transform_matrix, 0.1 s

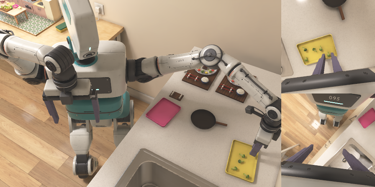R 372 5 278, 0 0 -100, 0 100 0, 128. L 372 687 41, 0 0 -100, -83 56 0, 25. Base. Camera 929 210 991, -68 1 -73, 2 100 0
right matrix: -1.000 0.002 0.001 0.372 0.002 1.000 0.002 0.005 -0.001 0.002 -1.000 0.278; gripper: 0.128
left matrix: -0.560 -0.829 -0.002 0.372 -0.829 0.560 0.000 0.687 0.001 0.002 -1.000 0.041; gripper: 0.025
base: 0.000 0.000 0.000

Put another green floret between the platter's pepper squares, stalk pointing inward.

right matrix: -1.000 0.002 0.000 0.372 0.002 1.000 0.002 0.004 0.000 0.002 -1.000 0.278
left matrix: -0.562 -0.827 0.000 0.371 -0.827 0.562 0.002 0.687 -0.001 0.001 -1.000 0.042
